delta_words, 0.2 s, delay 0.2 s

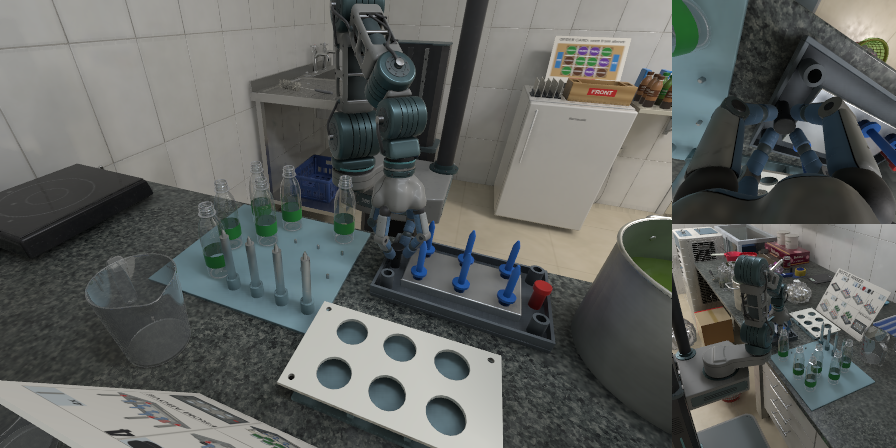R 134 420 561, 6 99 -14, 74 -14 -66, 30, tips 0 -25 156, 25 0 157, 0 24 157, -24 0 157. Base. Camera 484, 1 55 84, 100 -1 0

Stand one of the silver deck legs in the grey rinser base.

R up 2 open 9t500495501i504500500m500505500r494500500 B500500500
